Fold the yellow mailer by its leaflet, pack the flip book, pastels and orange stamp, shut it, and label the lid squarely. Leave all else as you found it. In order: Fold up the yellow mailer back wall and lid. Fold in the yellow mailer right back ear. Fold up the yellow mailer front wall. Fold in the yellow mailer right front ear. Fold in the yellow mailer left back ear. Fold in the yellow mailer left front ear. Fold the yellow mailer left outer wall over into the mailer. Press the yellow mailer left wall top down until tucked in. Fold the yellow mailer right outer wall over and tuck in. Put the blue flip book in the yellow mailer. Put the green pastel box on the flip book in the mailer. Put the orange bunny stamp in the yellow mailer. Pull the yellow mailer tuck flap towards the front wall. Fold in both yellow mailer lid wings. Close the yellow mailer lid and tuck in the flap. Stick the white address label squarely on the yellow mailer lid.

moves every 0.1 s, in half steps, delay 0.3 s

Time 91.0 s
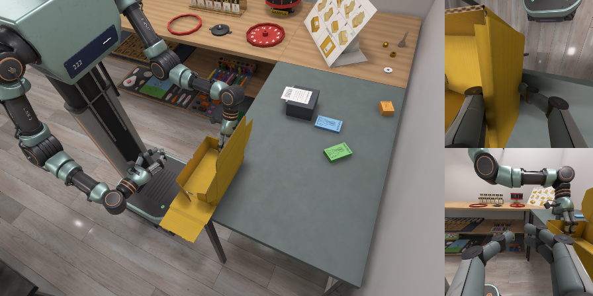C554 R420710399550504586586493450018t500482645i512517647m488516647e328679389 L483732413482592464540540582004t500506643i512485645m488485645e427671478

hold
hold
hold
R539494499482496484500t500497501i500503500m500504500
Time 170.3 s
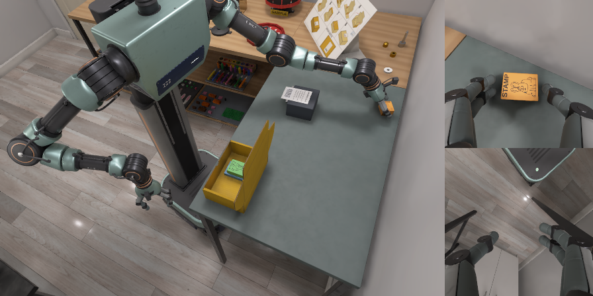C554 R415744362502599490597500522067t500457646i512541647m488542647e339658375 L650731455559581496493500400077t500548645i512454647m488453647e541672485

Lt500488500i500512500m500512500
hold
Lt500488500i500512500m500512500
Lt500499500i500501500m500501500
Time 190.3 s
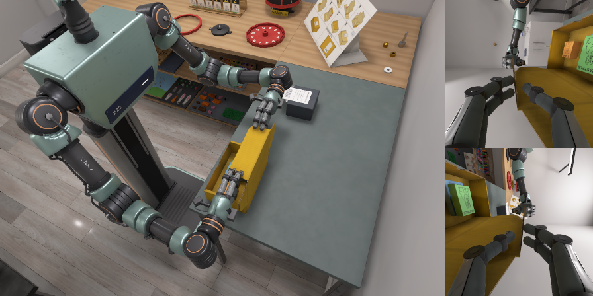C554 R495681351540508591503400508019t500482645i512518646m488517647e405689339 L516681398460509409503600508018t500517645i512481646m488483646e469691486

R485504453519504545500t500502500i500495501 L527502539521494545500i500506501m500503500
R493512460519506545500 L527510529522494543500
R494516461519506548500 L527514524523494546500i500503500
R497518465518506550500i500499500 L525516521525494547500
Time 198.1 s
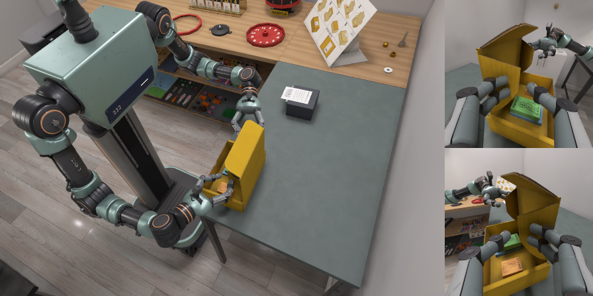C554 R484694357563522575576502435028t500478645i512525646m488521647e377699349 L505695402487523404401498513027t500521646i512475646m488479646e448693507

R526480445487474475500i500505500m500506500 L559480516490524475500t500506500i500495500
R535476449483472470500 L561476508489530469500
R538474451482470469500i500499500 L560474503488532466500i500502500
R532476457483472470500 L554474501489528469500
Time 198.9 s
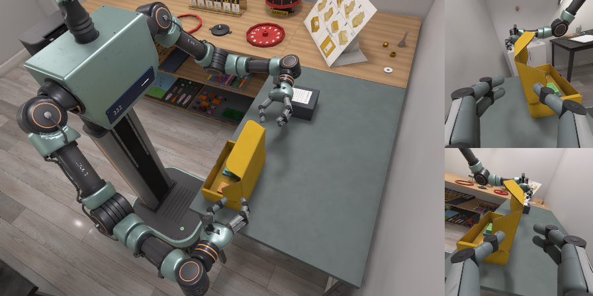C554 R493688333539521590590469468046t500468645i512532646m488531647e404684328 L528688412460521411416531545047t500532646i512468646m488469646e476685495

hold
hold
hold
R499498502
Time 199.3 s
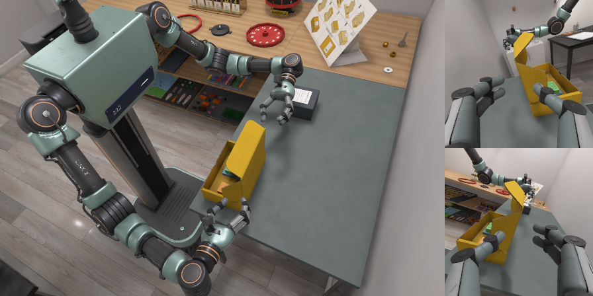C554 R492687333538521590590467470046t500468645i512531646m488531647e406682328 L527687412459522411417532546047t500532646i512468646m488469646e478684493

R499498502 L497498501
hold
hold
R498498525502502504500t500499500i500501500m500501500 L479498482501500506500t500501500m500499500
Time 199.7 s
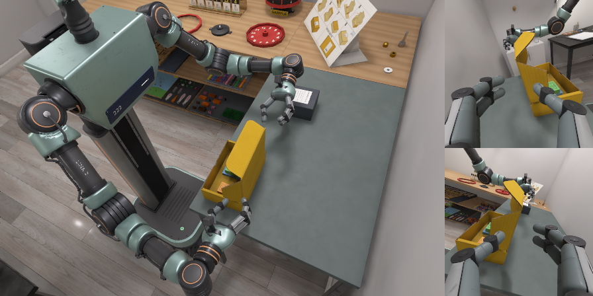C554 R493687333538521590590468469046t500468645i512531646m488531647e406682328 L528688412459522411417532546047t500532646i512468646m488469646e478684493

R496498550504502509500 L461498465504498509500t500502500i500499500m500498500
R496498562 L451498457503500507500
R498496558499496502500m500501500 L455496462502506501500t500501500m500499500
R500498552495484497500t500499500 L461498465502514494500
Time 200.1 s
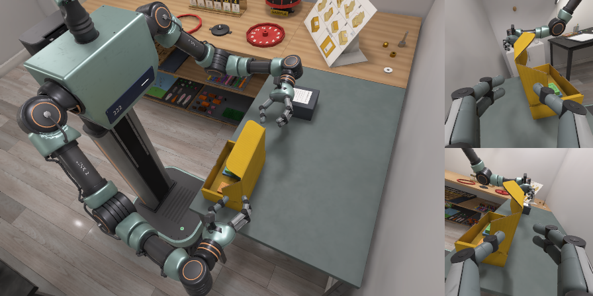C554 R493688337539521590590470468047t500468645i512531646m488531647e406683329 L525688409459521411416529546047t500533646i512468646m488469646e477685492

R496500543491476492500t500500501m500499500 L465500473501522487500t500499500
R483508534486480484500i500499500m500499500 L462508490499520480500t500496499i500503500m500503500
R463518531485486479500t500503500i500497500m500497500 L452516505493514474500t500492498i500506499m500506499
R447526530485492471500t500504499m500497499 L443524518486510470500t500487497i500510498m500510498
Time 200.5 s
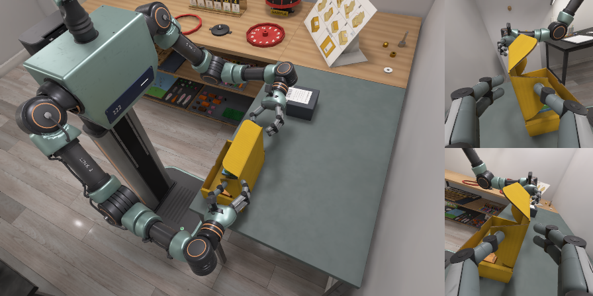C554 R493687349532523592592470476048t500467645i512532646m488532647e406687336 L516688401453523415420530552049t500534646i512468646m488468646e473689486

R445532527486494467500t500508498i500493499m500493499 L444532524483506468500t500483496i500513497m500513497
R449540524487494465500t500513497i500489498m500490498 L449540524483506468500t500485496i500513497m500511497
R455548521487494465500t500517495i500485497m500487497 L453548522483506468500i500513498m500509499
R460552517489494469500t500513496i500489497m500491497 L459554519484506469500t500497500i500508499m500505500
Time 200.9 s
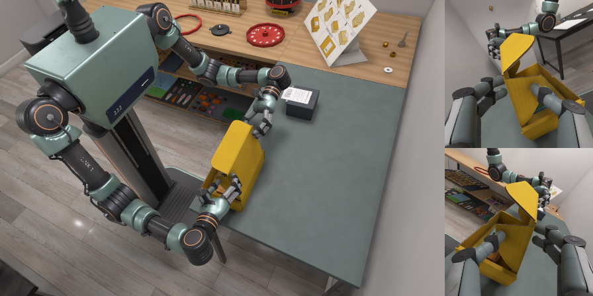C554 R485692355528528592587452488044t500469645i512531647m488529646e403691340 L506692402450528418433548557035t500525644i512471646m488475645e468692487

R465550513490496475500t500506498i500494499m500496499 L466552516489504476500t500501501i500503500m500502500
R481518497497498498500t500499501i500501500m500500501 L485524509504504500500i500498500m500500499
R497488479505500522500t500492503i500506502m500505502 L501494503521506523500t500499499i500497500
R502472463509500530500t500485504i500511503m500510502 L508480498528506534500t500500499i500496500m500500499
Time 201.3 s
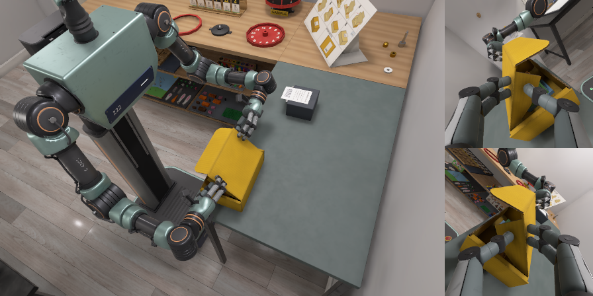C554 R475703359531529590573431497019t500484641i512519644m488520644e390696345 L497703407453529417450569552019t500516642i512481644m488480645e457694495

R498474456509502527500t500490503i500506502m500506501 L510478499530504538500t500499499m500502499
R491482451504500517500 L506478502528504537500t500501500i500497500m500502499
R487494454497498505500 L503478502527502539500t500504500i500495500m500499499
R493512467483492486500 L502480501525500539500t500514502i500492501m500493500
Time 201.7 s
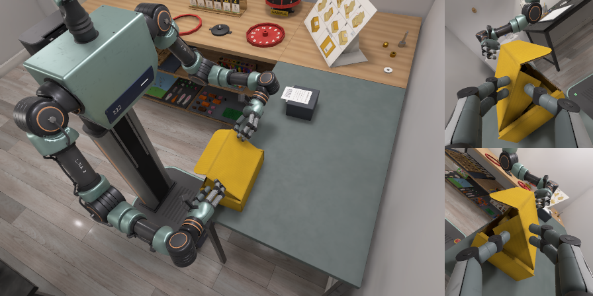C554 R474701354527530591581441496035t500474645i512526646m488526646e390695342 L497703408445532423442552563024t500518642i512478644m488476645e459694493

R501524484472486473500 L499482502522498540500t500513503i500496501m500494501
R506530494467482467500 L499484502521496542500t500519503i500491502m500487502
R507530497465480466500 L501486503519494541500t500508502i500495501m500491502
R505528496465480466500 L499484502519492541500t500508501i500490501m500489501
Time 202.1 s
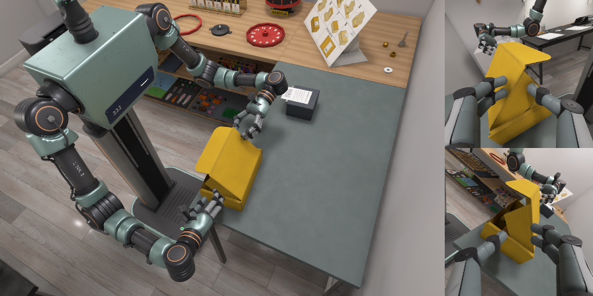C554 R473702345525537590580440503039t500472645i512527647m488527646e391692335 L498698408435529429432520570037t500525643i512472645m488472645e465693486

R505528496468482465500 L496482502519492541500t500503500i500494500m500496500
R505528496466482464500 L492480505519488541500t500511500i500487500m500490500
R505526496465482466500 L488480507518486535500t500513500i500486500m500489500
R504524498465482466500 L490486505510490521500
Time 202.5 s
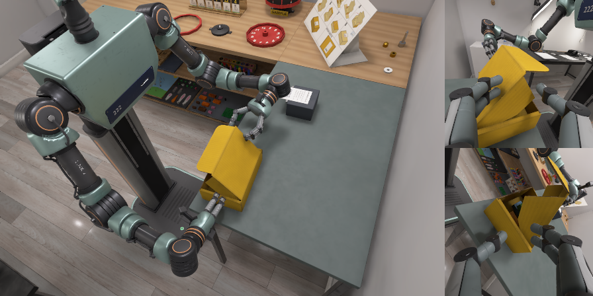C554 R475709344523552582560426530039t500472645i512527647m488527646e394692336 L498695408431518430427488568059t500538645i512464647m488460647e467693484

R504524498468482468500 Li500494500
R501516498480490480500
hold
hold
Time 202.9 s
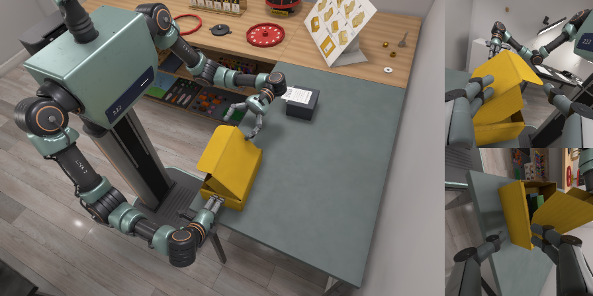C554 R476716343528565571533424556039t500472645i512527647m488527646e392694340 L497692409434511426427466560084t500551645i512450647m488450647e465693488

R497496501500500500500
hold
hold
L498498503
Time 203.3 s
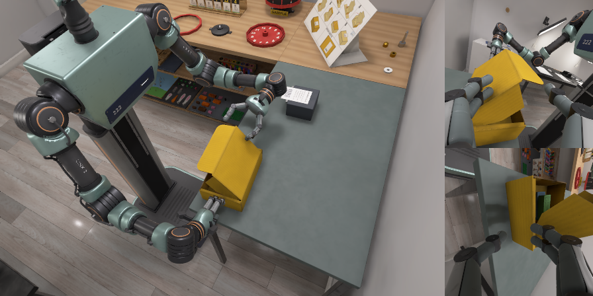C554 R476717342530567568527426561039t500472645i512527647m488527646e391695341 L497692409434511426427466560085t500551645i512450647m488449647e464693488

R497498501 Lm500501500
hold
L497498501
hold
hold
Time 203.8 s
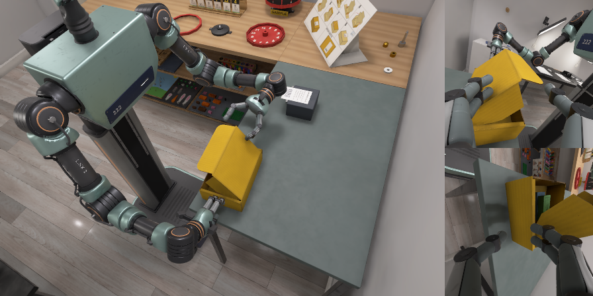C554 R476717342530567568527426561039t500472645i512527647m488527646e391695341 L497692409434511426427466560085t500551645i512450647m488449647e465693489

R503500518500496500500 L496490502506494513500t500501500i500499500m500499500
R509504534500494500500 L494484501510488525500m500501500
R511506535 L493486496511482519500m500501500
R507512523500496500500 L489490488512476508500t500499500m500501500
R502516511 L484494480514472497500t500499500i500501500m500502500
R499518502 L482496476513472491500
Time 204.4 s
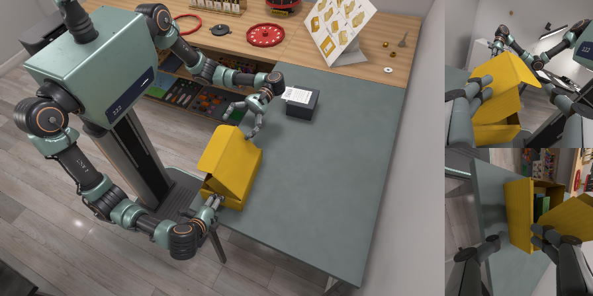C554 R477718346529567569526426562039t500472645i512527647m488527646e393695344 L496690409436508423428457555087t500552645i512449647m488448647e463693491

R497520501 L488498485506482494500m500502500
R497522501 L495498497501494498500
R499520502m500497500 L500500500m500502500
Ri500495500m500495500 Lm500502500
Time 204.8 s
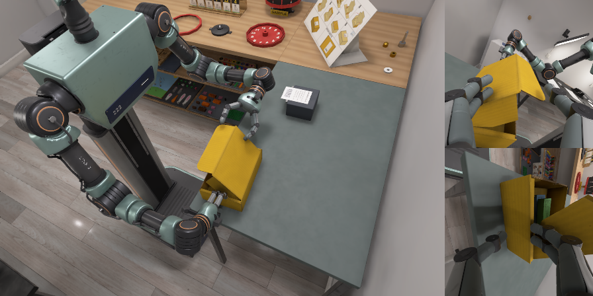C554 R478721349528567569525425562039t500472645i512528647m488528646e394696347 L494689405452515413420453536086t500552645i512449647m488449646e456694498

R500516504i500492500m500493500
Ri500491500m500491500
Ri500490500m500490500
Ri500489499m500489500
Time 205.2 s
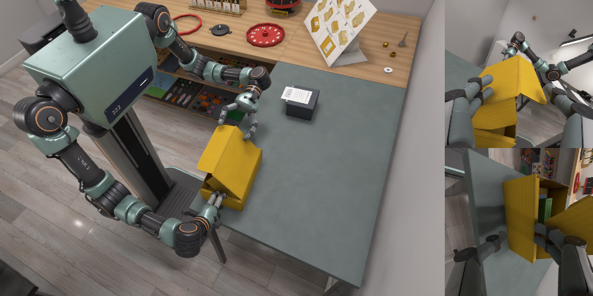C554 R478722348528566570524424561044t500472645i512533647m488533647e394696346 L494689404455516412418453533085t500551645i512450647m488449646e455694499

Ri500488499m500488499
Ri500487499m500488499 L503500499m500502501
Ri500486499m500487499
Rm500487499
Ri500486498m500486499 Lm500501500
R498518503i500485498
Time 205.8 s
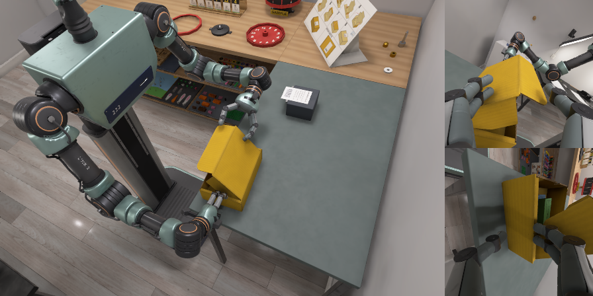C554 R478722348528565570523424561043t500472645i512531647m488531647e394696346 L494689404455516412418453534085t500551645i512450647m488450647e455694499

Rm500486498 L496504502496500491500
Ri500485498m500486498 L487516506491498473500
Rm500486498 L482526510489498462500t500495500i500505500m500504500
Ri500484497m500485497 L482528510488500459500m500504500
L486526507487500461500i500505500m500499500
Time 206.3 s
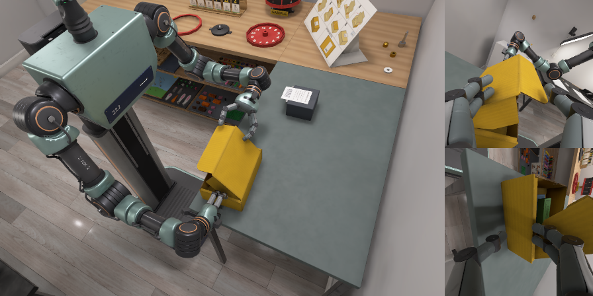C554 R479721349529565571523424561041t500472645i512530647m488529647e394696346 L493690405456517412416459534084t500551645i512450647m488451647e455694499

L490526505485500464500t500497500i500503500
Ri500484497 L493524503485500464500
Rm500485497 L494522501487500465500i500503500m500503500
L494520501487500468500t500489499i500510499m500512499
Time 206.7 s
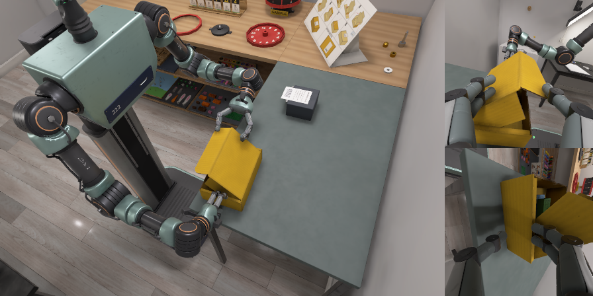C554 R479721349529565571523424561040t500472645i512528647m488528647e394696346 L490696407462521410407489536077t500547645i512454647m488452647e449694504

Ri500484497 L497520501487500473500t500479497i500518498m500519498
L500516500487500475500t500477496i500518497m500519498
L503512499491500477500t500475494i500521496m500524496
L504510498491500480500t500482496m500525496
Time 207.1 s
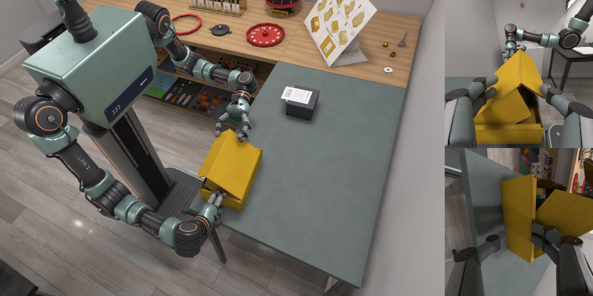C554 R479721349529565571523424561039t500472645i512528647m488528647e394696346 L488701407467520408408516536066t500542645i512461646m488457647e444694507

Ri500483497m500485497 L504510498490500482500t500491499i500508500m500519498
L503510499492500483500t500498501i500502502m500514499
L503512499492500483500t500501501i500498502m500509499
Rm500485497 L501512498491500485500i500499500m500504499
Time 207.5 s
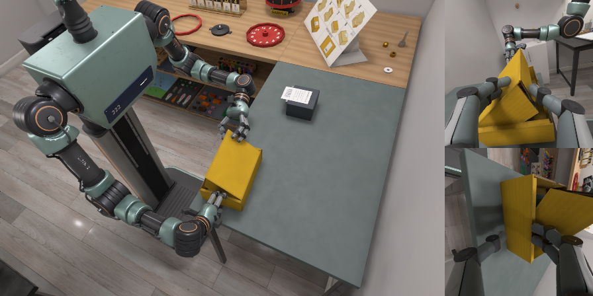C554 R479721349529565571523424561039t500472645i512528647m488528647e394696346 L489703407471518406412534534033t500524643i512480643m488466646e441694507

L501514498493498488500t500498499i500500499m500498500
L498518499496498491500t500499499i500499499m500496500
L497520501497500493500t500501499i500497499m500495500
L497518501498500496500t500498499i500500499m500499499
